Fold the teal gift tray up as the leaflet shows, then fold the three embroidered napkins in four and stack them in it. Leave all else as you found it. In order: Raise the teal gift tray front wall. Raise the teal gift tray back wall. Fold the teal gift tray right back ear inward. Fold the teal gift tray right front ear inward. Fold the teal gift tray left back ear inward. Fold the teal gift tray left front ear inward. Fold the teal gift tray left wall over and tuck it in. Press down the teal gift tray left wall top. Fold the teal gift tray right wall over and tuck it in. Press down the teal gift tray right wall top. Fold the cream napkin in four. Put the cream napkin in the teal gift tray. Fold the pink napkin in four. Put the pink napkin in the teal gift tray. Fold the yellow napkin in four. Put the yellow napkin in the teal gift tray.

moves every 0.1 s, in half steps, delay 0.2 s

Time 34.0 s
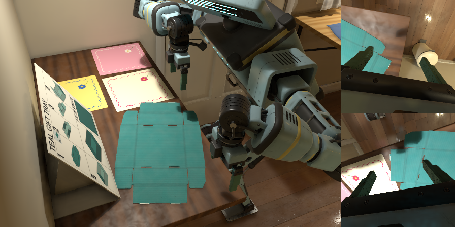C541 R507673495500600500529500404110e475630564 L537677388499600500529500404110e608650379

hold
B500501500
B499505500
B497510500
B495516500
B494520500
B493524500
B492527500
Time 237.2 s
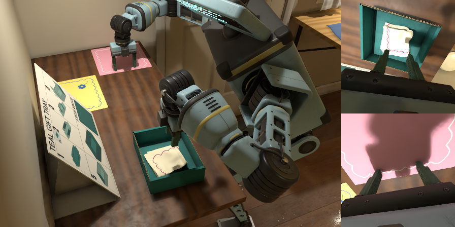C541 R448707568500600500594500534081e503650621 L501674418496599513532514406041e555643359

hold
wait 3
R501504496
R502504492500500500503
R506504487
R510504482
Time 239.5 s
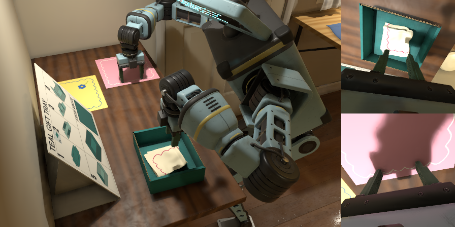C541 R459707541500600500593500536078e494650608 L501674418496599513532514406041e555643359

R515504463500498500500
R515504463e485496473
R515504463500500500497e487494475
R516504461
R514504460
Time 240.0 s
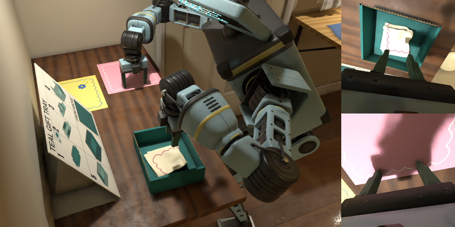C541 R463707531500600500593500536080e490649602 L501674418496599513532514406041e555643359

R514504460498498499500
R515504463
R515504463
R515504463500500500503
R513504462
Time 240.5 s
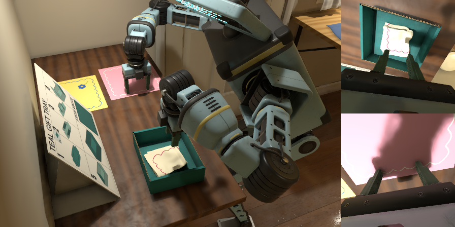C541 R467707521500600500593500537078e487650594 L501674418496599513532514406041e555643359

R513504462
R513504462500498500497e490496465
R512504466
R511504472
R509504478500500500509
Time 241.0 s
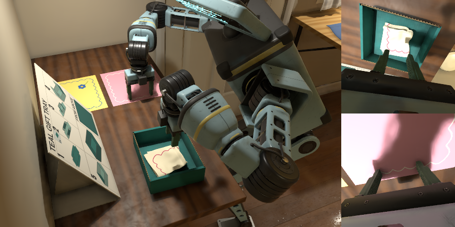C541 R471707511500600500593500538081e484649586 L501674418496599513532514406041e555643359

R507504485
R505504491
hold
R501504498
hold
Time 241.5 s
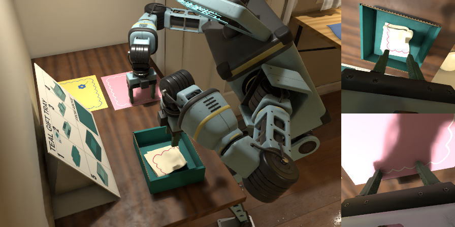C541 R472707507500600500593500538080e484649582 L501674418496599513532514406041e555643359

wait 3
R500500500500500500497 L499500504500502500500
R500496500 L497500511498506499500
R499488502 L494502521498510501500
R499478504 L491502531496516501500
R498472506 L488502540494522500500
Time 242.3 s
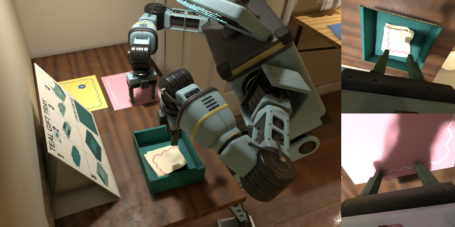C541 R472706507500600500593500538077e484649582 L500674421496599512528513405041e552642360

R495472509500500500496 L485502550494524498500
R494478513 L483504556494526498500
R495486517500500500497 L483504557494530500503e437480535
R493490523 L483504557494530500500
R489490528 L483506557494530500500
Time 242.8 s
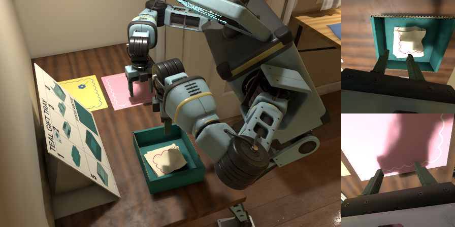C541 R471699510500600500593500538070e485646585 L496675434499600507505507400044e536638367

R486490531 L481508557494530500500
R485490535500502500495 L481508555494528500500
R484492539 L483506556496528501500
R483494541e513490533 L483506557496530501500
R483496541 L483508557498530499500
